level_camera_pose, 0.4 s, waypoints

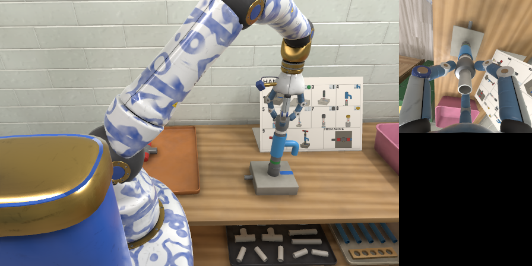R 252 418 730, 0 100 0, 28 0 96, 40, tips 0 -29 145, 24 14 146, -24 14 146. Base. Camera 1442, -1 54 84, 100 1 0
R563604432500600500528500596040t500500500i500500500m500500500 B500500500

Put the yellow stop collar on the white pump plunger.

R556588437504600504522495597044t500499500i503501500m497501500
